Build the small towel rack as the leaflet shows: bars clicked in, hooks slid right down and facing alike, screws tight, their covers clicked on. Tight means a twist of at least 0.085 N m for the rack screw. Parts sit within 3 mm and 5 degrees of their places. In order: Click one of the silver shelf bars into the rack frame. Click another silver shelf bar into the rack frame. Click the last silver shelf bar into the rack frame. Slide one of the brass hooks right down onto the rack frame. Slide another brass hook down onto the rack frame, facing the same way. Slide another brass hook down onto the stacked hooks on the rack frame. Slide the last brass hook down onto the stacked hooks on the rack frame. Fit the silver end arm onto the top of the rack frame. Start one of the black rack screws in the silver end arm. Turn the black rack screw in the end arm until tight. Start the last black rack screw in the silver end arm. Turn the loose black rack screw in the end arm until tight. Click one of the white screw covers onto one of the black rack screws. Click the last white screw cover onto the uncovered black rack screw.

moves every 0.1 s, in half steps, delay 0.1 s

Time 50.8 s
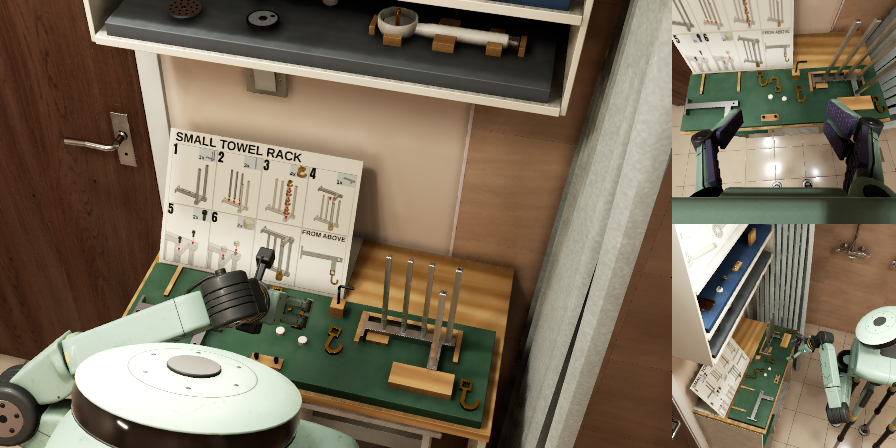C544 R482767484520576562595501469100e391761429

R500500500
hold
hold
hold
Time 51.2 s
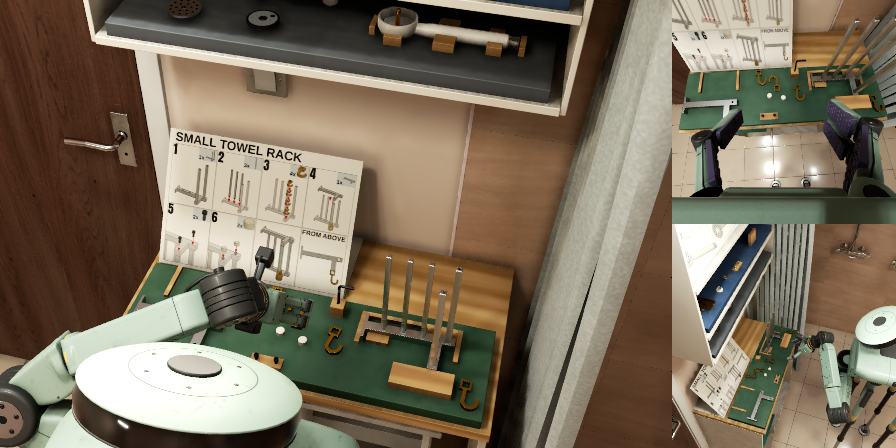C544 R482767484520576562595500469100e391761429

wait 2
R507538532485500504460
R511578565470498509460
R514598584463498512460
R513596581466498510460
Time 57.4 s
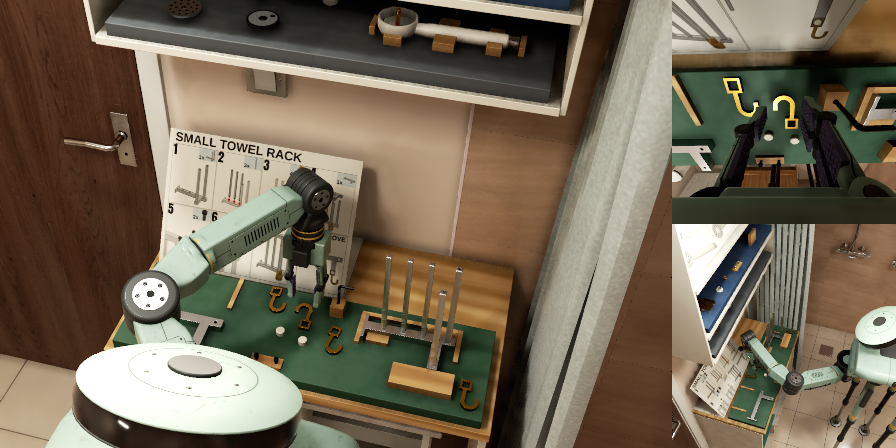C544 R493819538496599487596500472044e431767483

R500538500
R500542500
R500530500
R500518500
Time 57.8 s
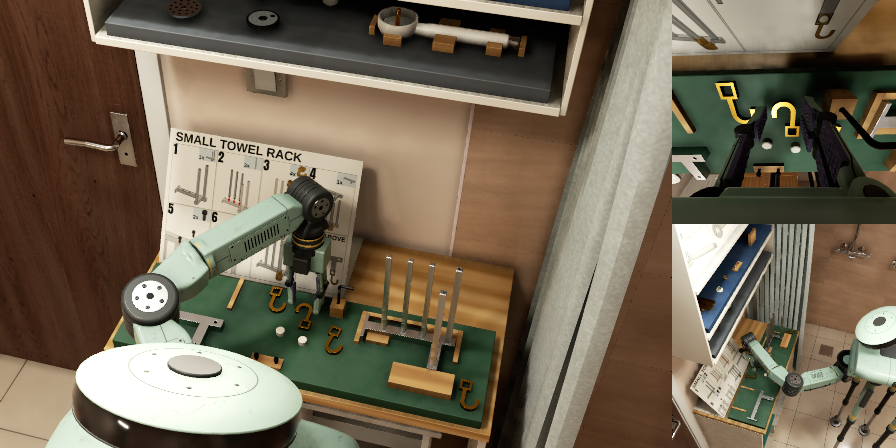C544 R493825538496599487596500472044e430770483

R500510500
hold
R500502500500500500460
R500502500498500500460
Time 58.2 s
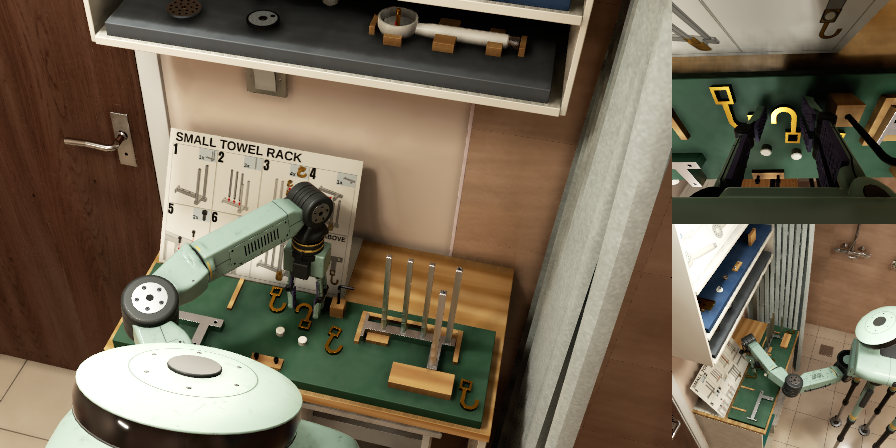C544 R493827538496599487596500472044e430771483

R500502500498500500460
R500502500500500500461
hold
hold
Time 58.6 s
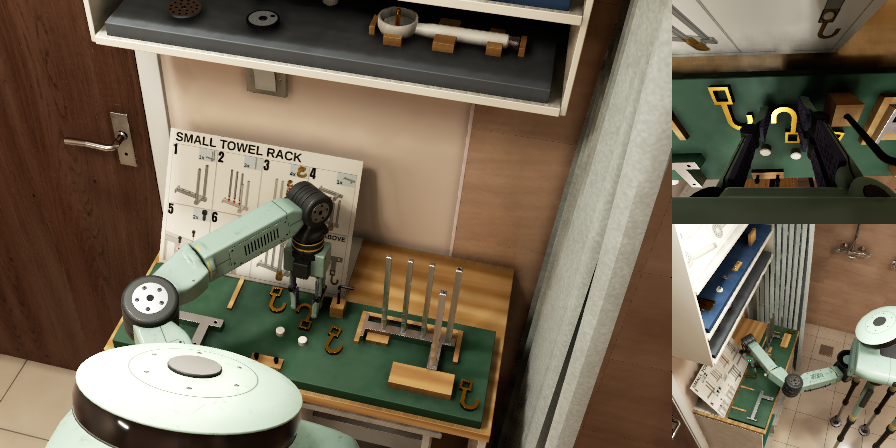C544 R493827538497599487596499472034e430771483

hold
hold
hold
hold
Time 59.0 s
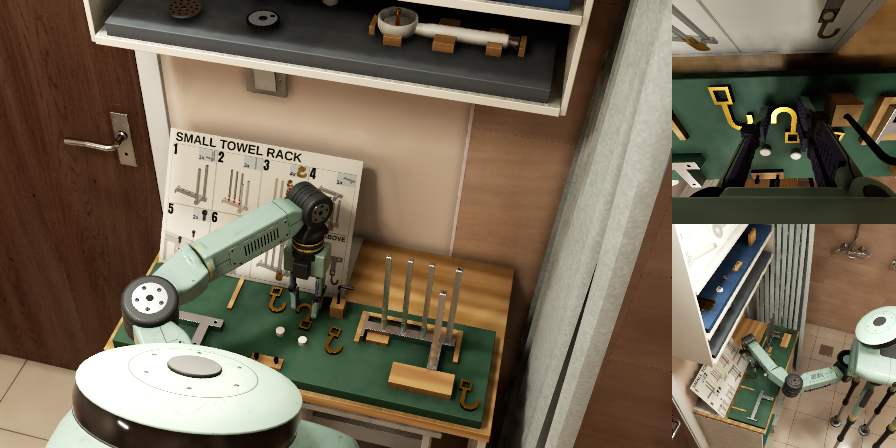C544 R493827538497599487596500472033e430771483

R498466498500504500500
R495432493502512498500
R493410479505534495500
R490414464505556493500
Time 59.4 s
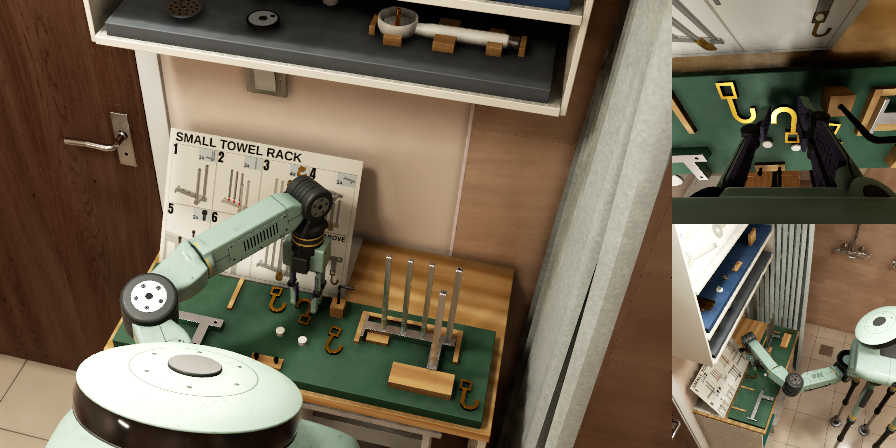C544 R493823538497599487596499470033e430768482

R493422456505570493500
R502430454505576493500
R517442456505574493500
R532448457505576495500
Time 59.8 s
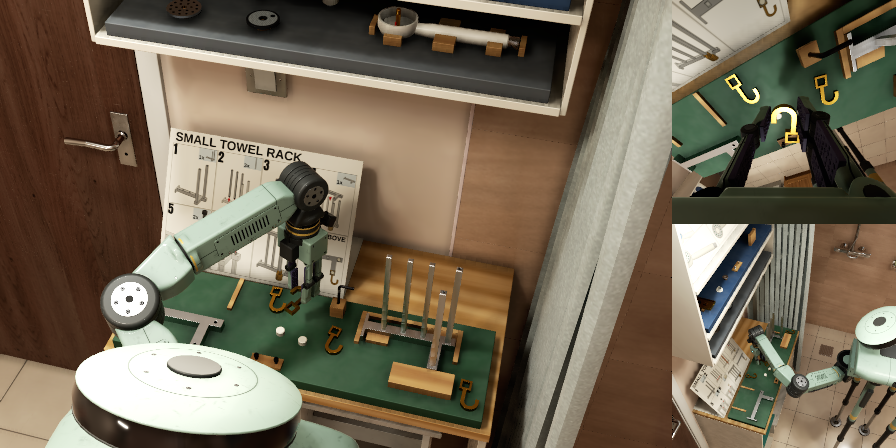C544 R492805529498600494571497430033e425762477

R541456458503574496500
R547460459503576496500
R549462460502576498500
R547462459502576498500e525484508
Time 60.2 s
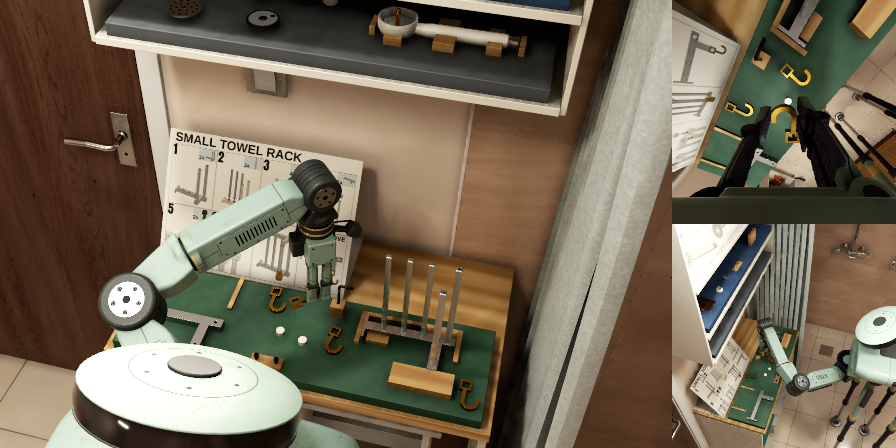C544 R500795520499600498524499403033e426761477

R549460460504576499500e526474502
R549460460504574499500e527480507
R552460458504576499500
R551462460504576501500
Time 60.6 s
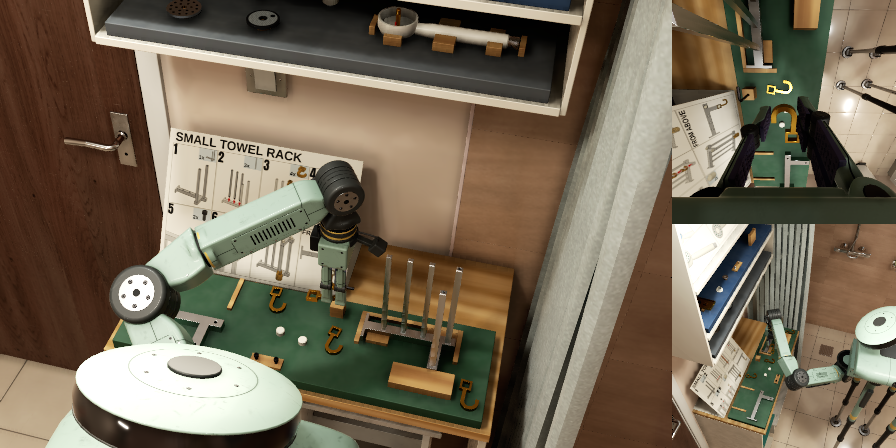C544 R510786512500600502469502405033e432757479

R555464461504576501500
R561464462506574503500
R571466463506576503500
R577468464508576503500
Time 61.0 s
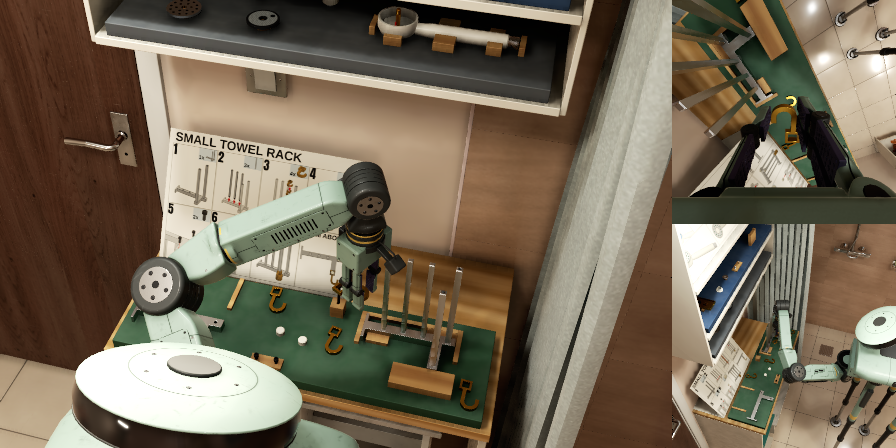C544 R521778503501600505424504435033e441756483

R585470466508576503500
R589470466507576505500
R593470467507574505500
R588474468509570506500
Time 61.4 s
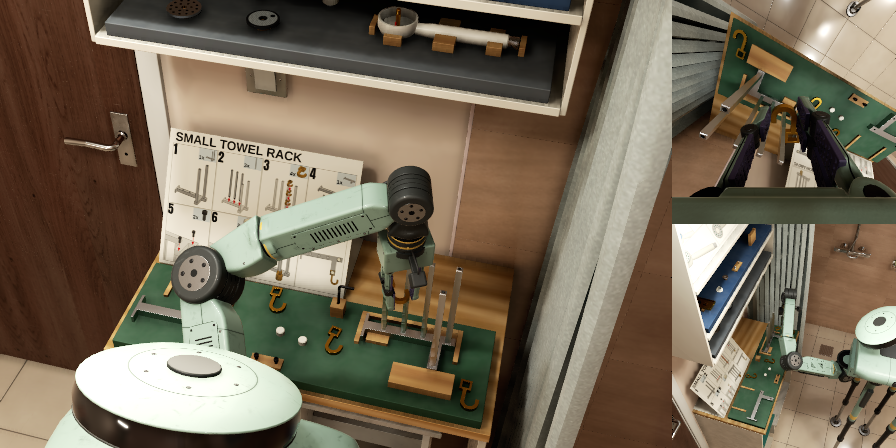C544 R539772496502600510401503485033e458753487

R574486468508552503500
R553498472504530501500
R529504485502512500500
R511504494
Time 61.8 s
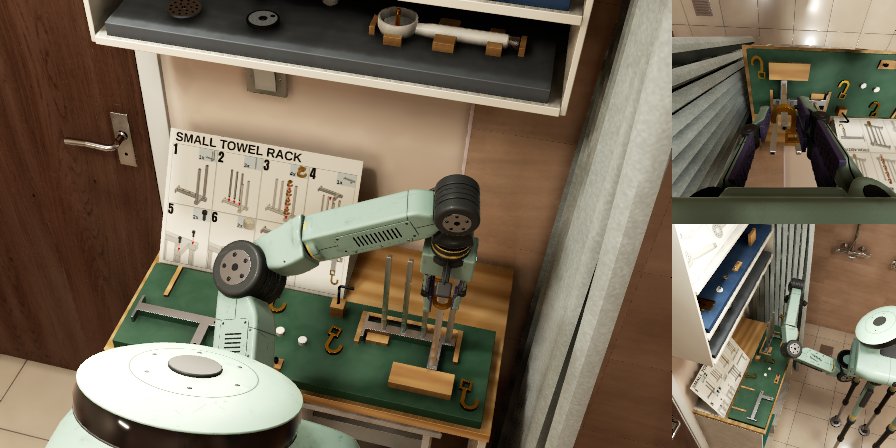C544 R554769490503599513403499523033e473751487

R503502496
hold
R500498500
hold
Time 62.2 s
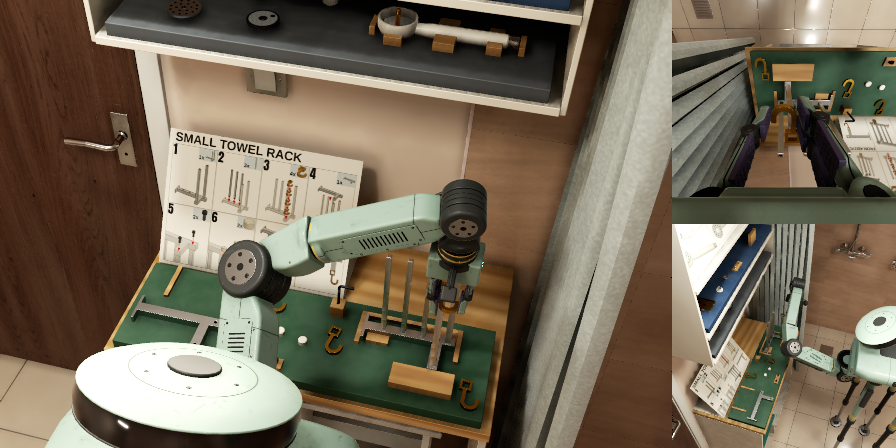C544 R556769489503599514403499525033e475751487

hold
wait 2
R500502500
R500506500500498500500
R500510500
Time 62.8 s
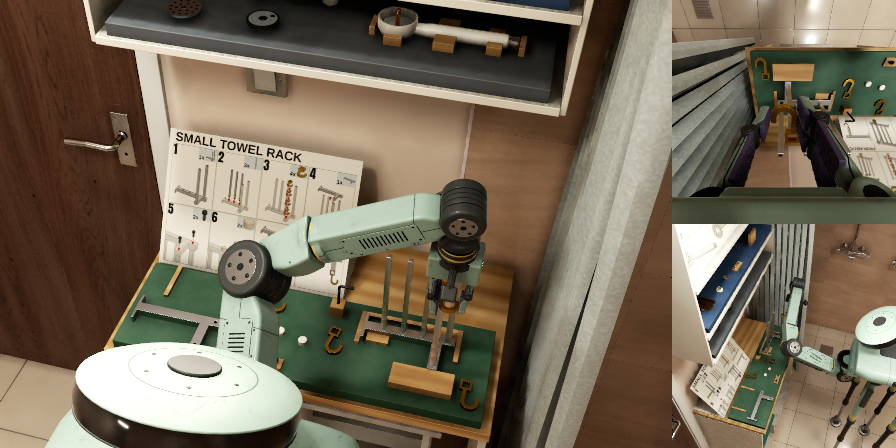C544 R556769489503599514403499524033e475751487

R500510500
R498508500
R498508500
R500508498
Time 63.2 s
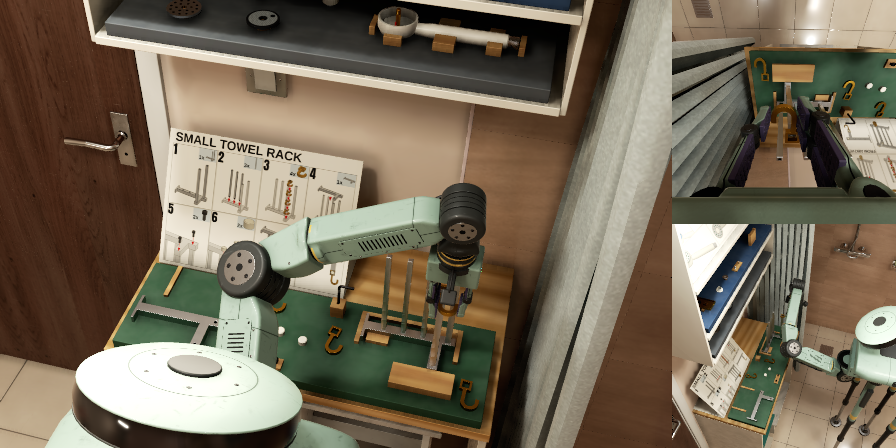C544 R556771489503599514403499524033e474752487

hold
hold
hold
R500524500
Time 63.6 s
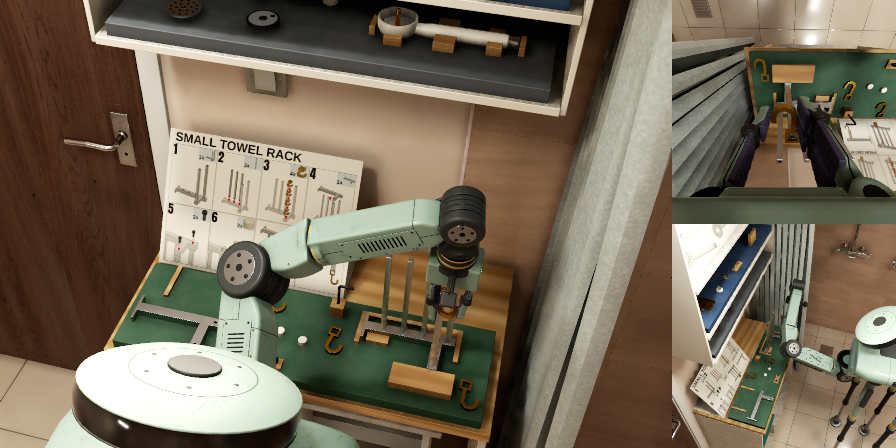C544 R556772488502599514403499524033e474752487

R500554500500498498500
R500580500
R500590500498500500500e477536514
R500596500e471516505
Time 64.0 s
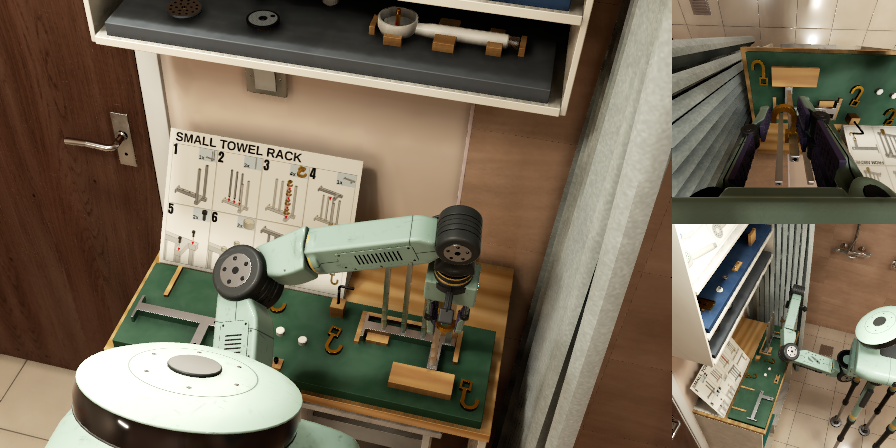C544 R556782489503599514403500523033e471757490

R498596500e471516505
R498592500e480530511
R500594500
R500598500
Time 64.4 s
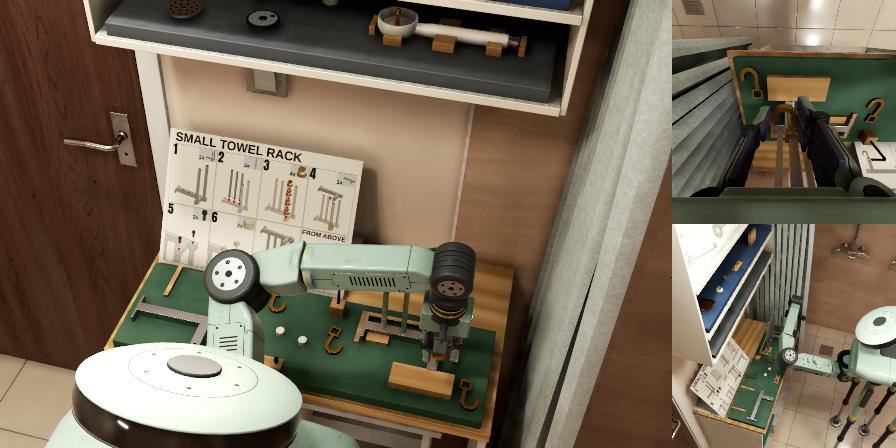C544 R556804489503599513403500523033e467762491

R500590500
R500566500
R500540500
R500518500
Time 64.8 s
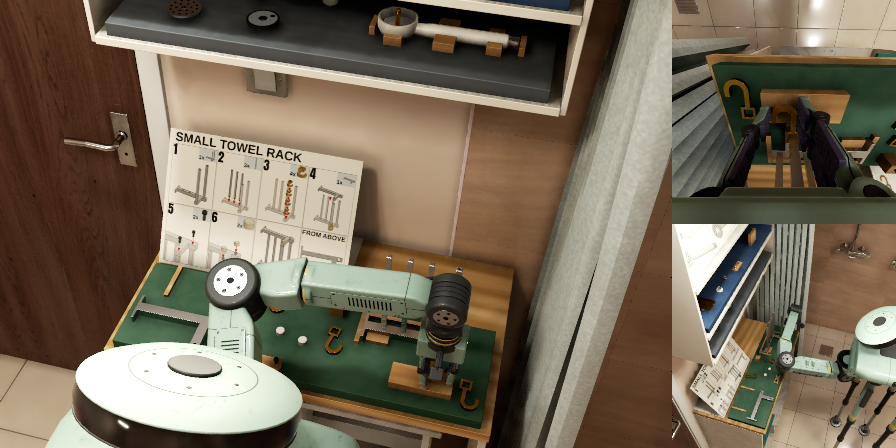C544 R556821489503599513403500523033e465771494

R498508500
R500504500
hold
R500500500
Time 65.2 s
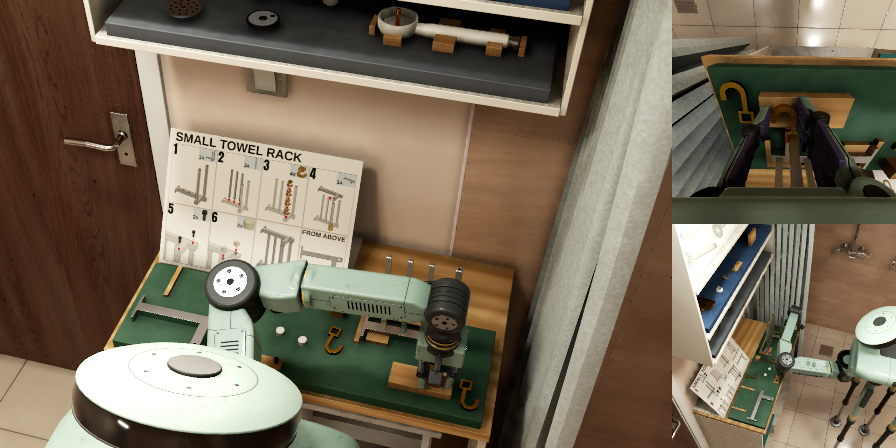C544 R556823489503599513403500523033e465772494

hold
R500500500500500500511
R500500500
hold
hold
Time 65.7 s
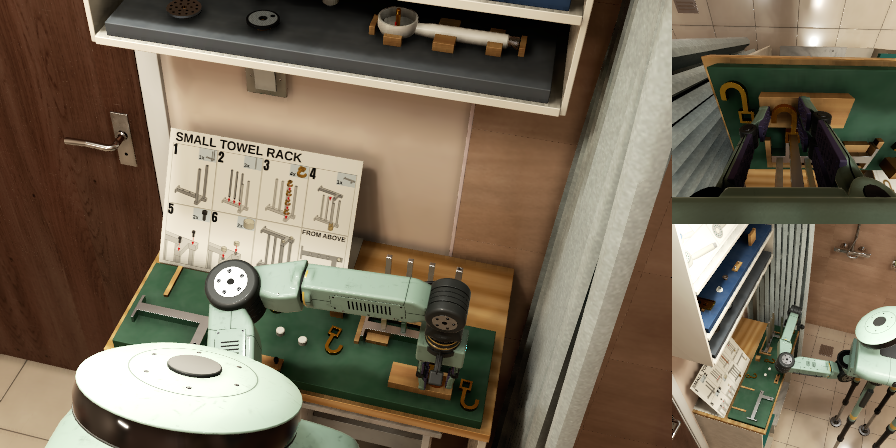C544 R556823488503599513403500523035e465772494

hold
hold
R497482491
R499466480500500500496
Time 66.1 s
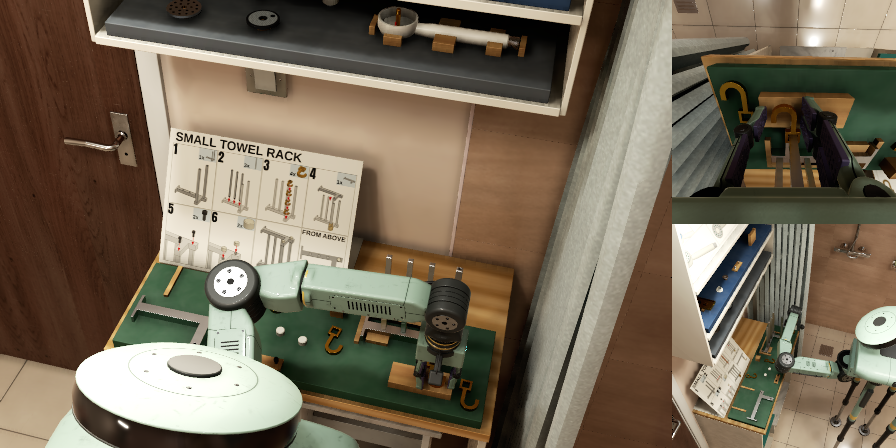C544 R556823488503599513403500523044e465772494

R522466463499504506500
R548480453496508510500
R571500461497510504500
R570514479501508494500
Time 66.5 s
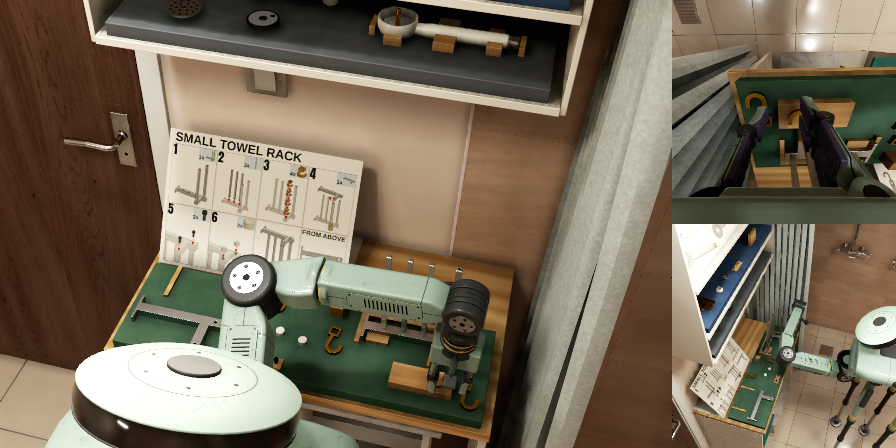C544 R562817481500599512404496527040e473768493

R550514492503506492500
R521506497503502494500
hold
hold
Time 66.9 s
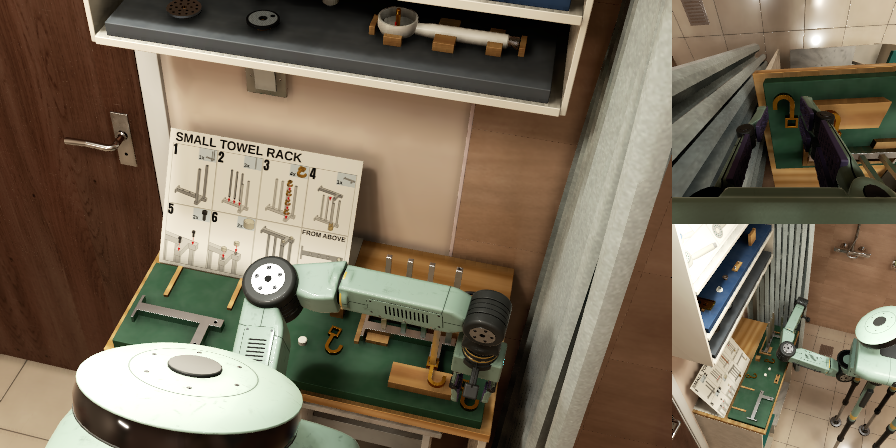C544 R571819479504599513405500530040e481769493

hold
hold
hold
R500520500
R500538502
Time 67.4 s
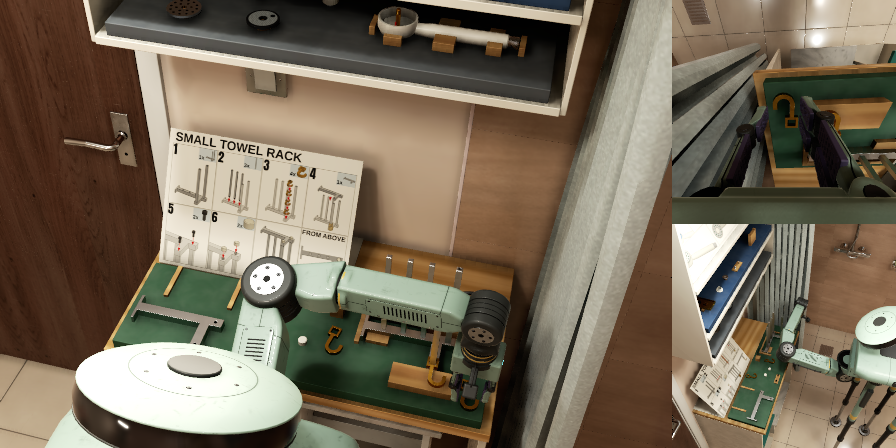C544 R570819479504599513405500530040e481769493

R500542502
R500530500
R500518498
R500510500
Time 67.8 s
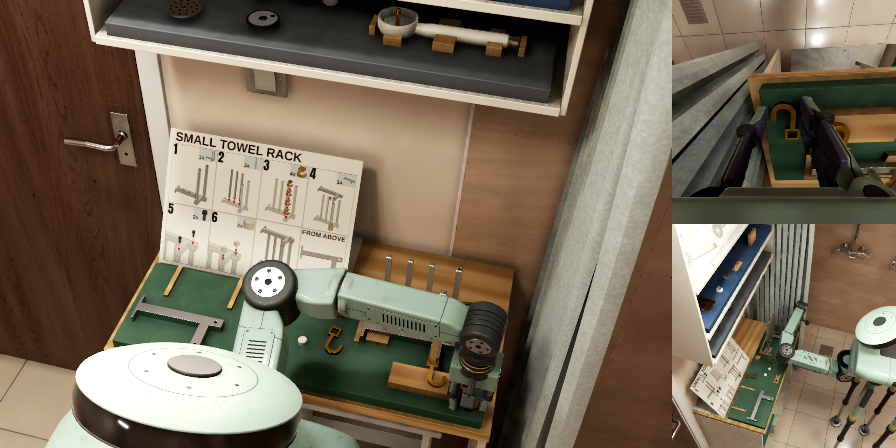C544 R570827479504599513405500530040e481772494

hold
R500502500500500500460
hold
hold
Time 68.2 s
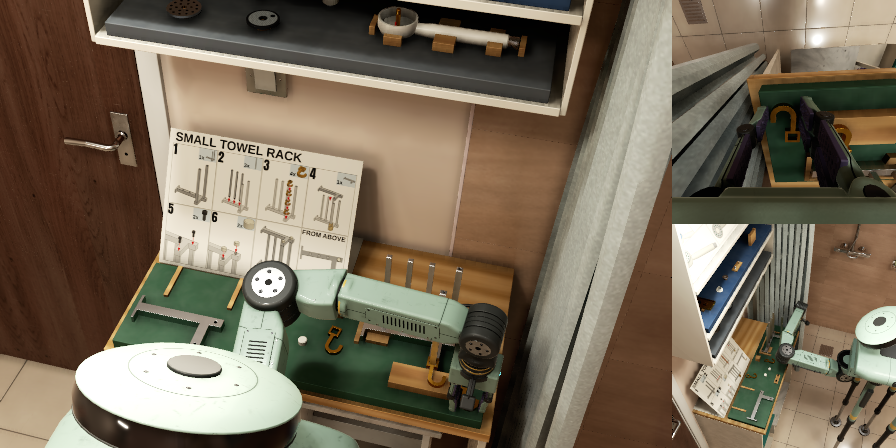C544 R570827479504599513404500530038e481772494

hold
hold
hold
hold
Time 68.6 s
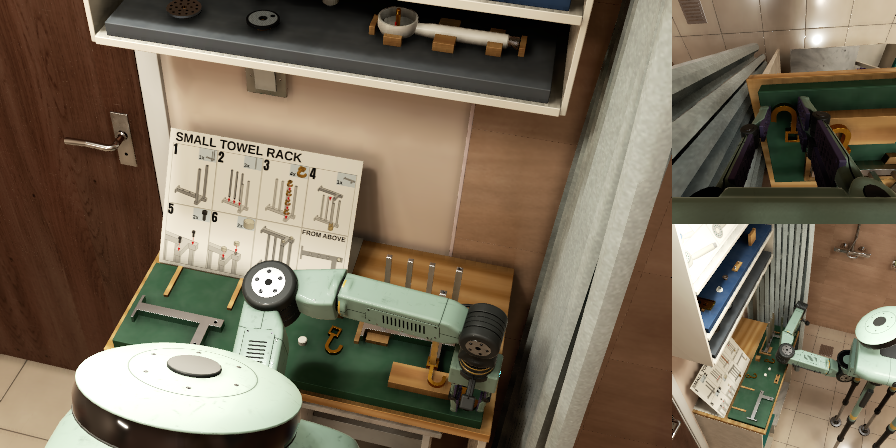C544 R570827479504599513405500530033e481772494

hold
hold
hold
R500466500
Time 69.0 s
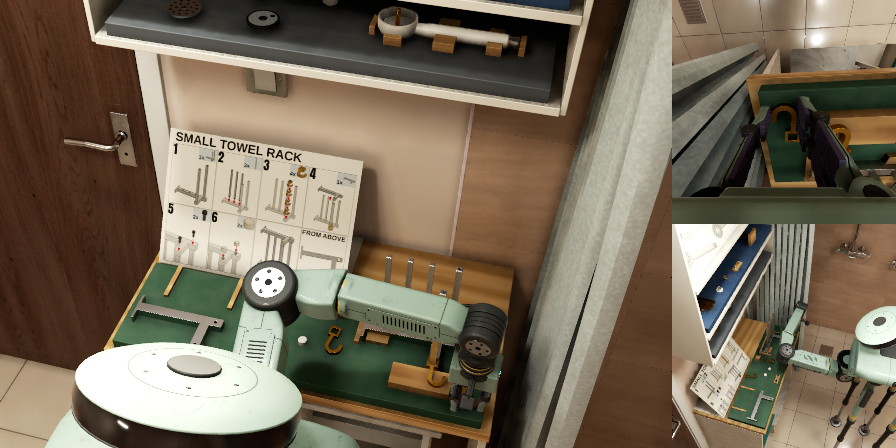C544 R570827479504599513405500530033e481772494

R500428502
R493396507
R487384508500502500500
R484374511
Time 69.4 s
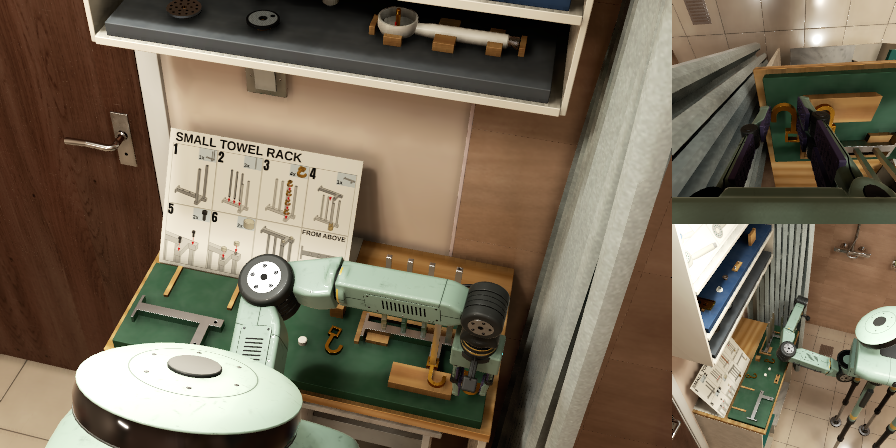C544 R569812480504599513405500530033e480767493

R484372513500502502500
R483374515502502502500
R481378515502502502500
R475382518502498502500
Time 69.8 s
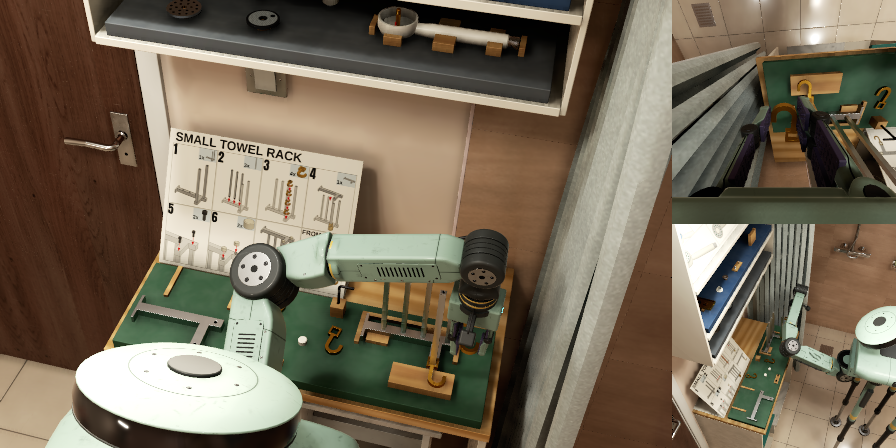C544 R566789482504599513405500531033e478755488

R468398521500492500500
R459440526500490500500
R457482527500488500500
R471504517
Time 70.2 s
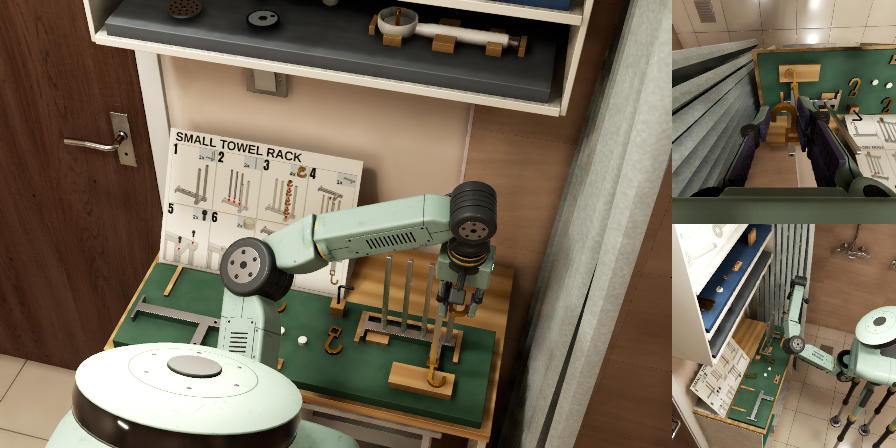C544 R558768487504599514404500527033e476746484

R488504508
R498502502
hold
hold
hold
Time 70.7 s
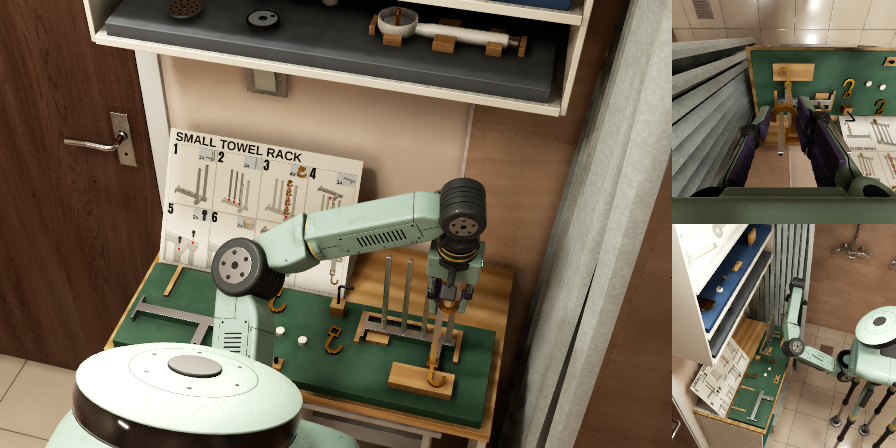C544 R556769489503599513403500525033e472747484

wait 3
R500502500
R500506498500498500500
R500508498
R500510500
R500510500
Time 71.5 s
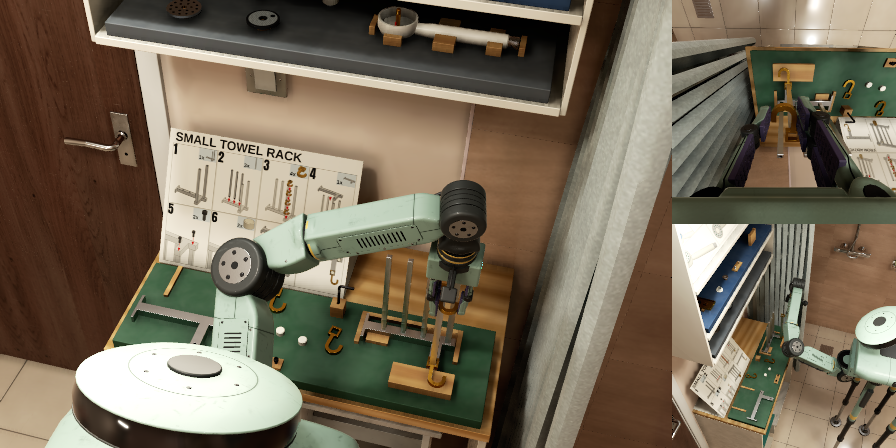C544 R556770489503599513403500524033e472747485

R500510500
R500506500
hold
hold
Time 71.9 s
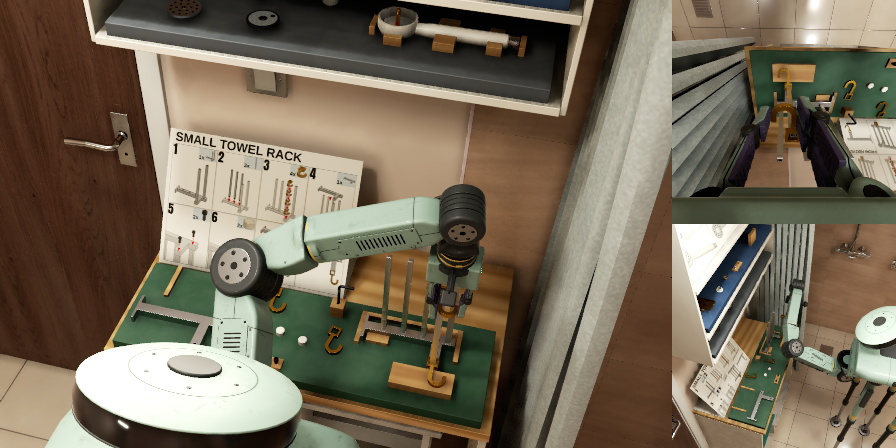C544 R556772489503599514403500524033e472748485

R500526500
R500552500
R500574500
R498584500
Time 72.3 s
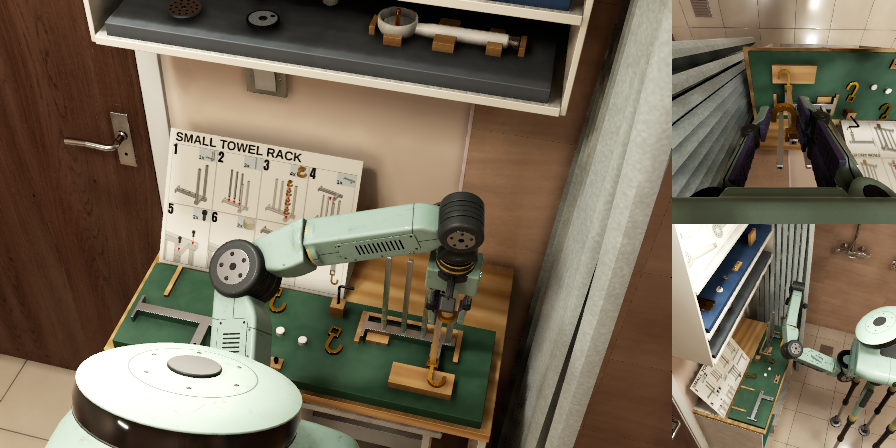C544 R556777489503599514403500524033e471751486

R500592500
R500592500500500498500
R500592500
R500592500
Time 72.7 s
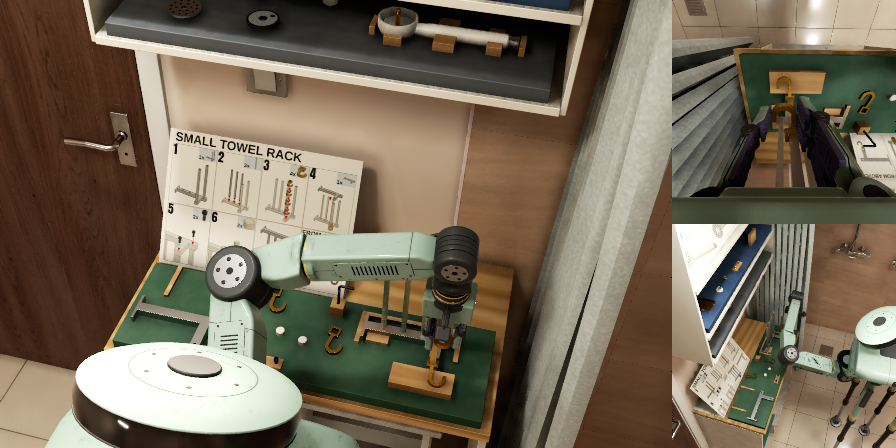C544 R556796489503599514403500524033e467759490

R500590500
R500588500
R500566500
R500540500e499524506
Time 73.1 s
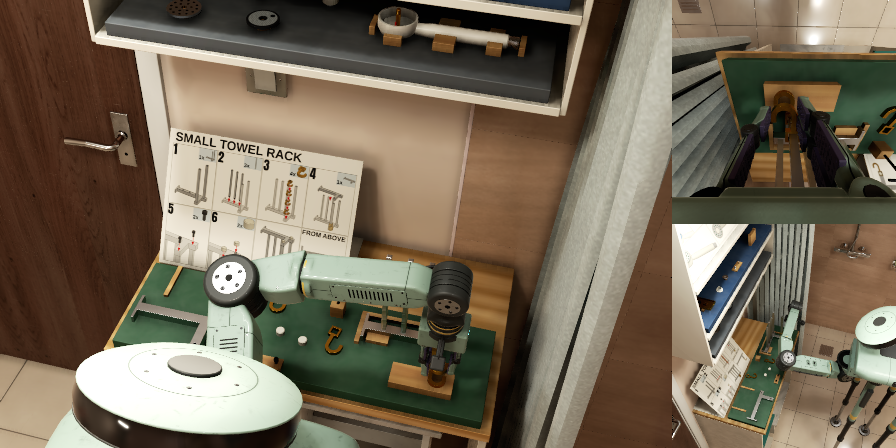C544 R556815489503599514403500524033e465768493

R498518500e499516504
R498510500
hold
hold
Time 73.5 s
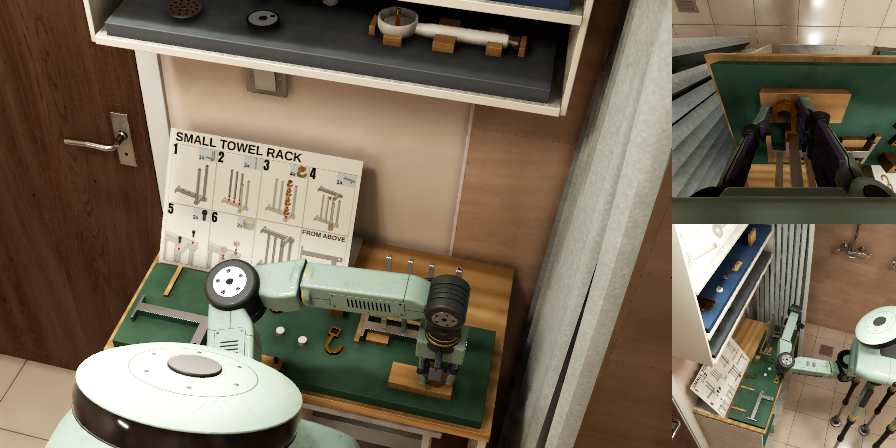C544 R556821489504599514403500524033e465772494

hold
R500500500500500500511
hold
hold
hold
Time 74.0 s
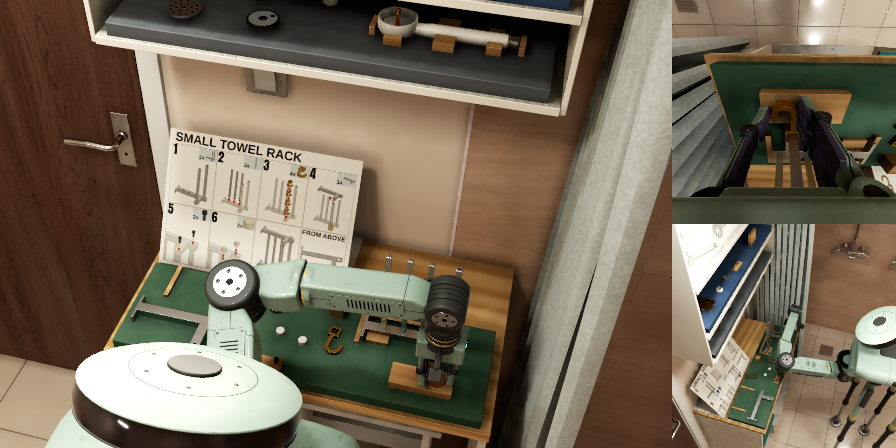C544 R556821489504599514403500524039e465772494

hold
hold
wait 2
R491478492504502499500
R473460489509508495500
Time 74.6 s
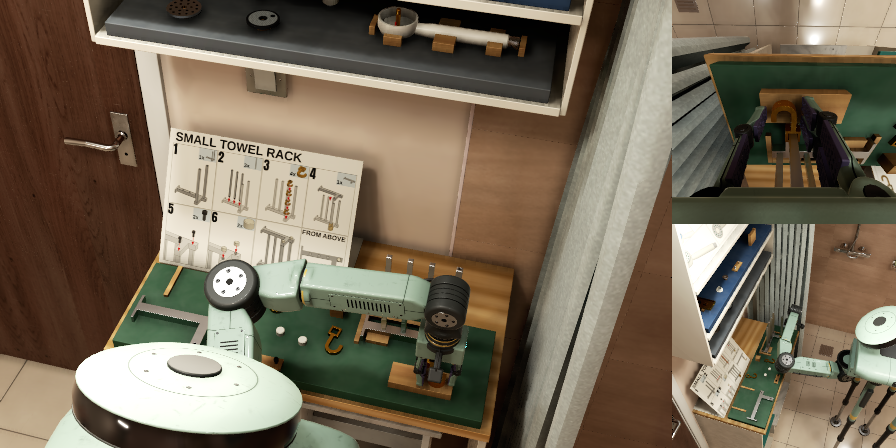C544 R556821489504599514403500524044e465772494

R433468513524522490500
R395488545537534486500
R374500560537532488500
R370500559526524492500
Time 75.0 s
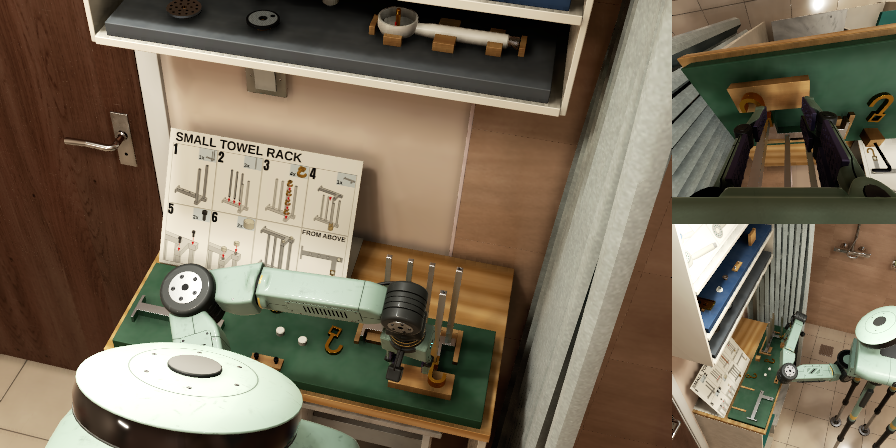C544 R540815494515594532409501541044e447770490

R381504555506510501500e376546441
R389510556487500508500e413540451
R406518555467492517500e460518475
R423522550456488521500e496500497
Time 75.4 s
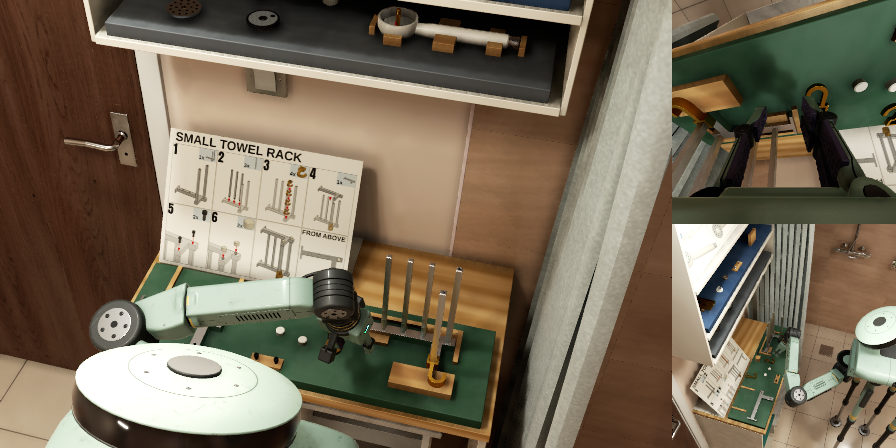C544 R515817505517594531411500546044e419780478

R454516533467490517500e513494508
R481508515484496510500e511496508
Re507498505
hold
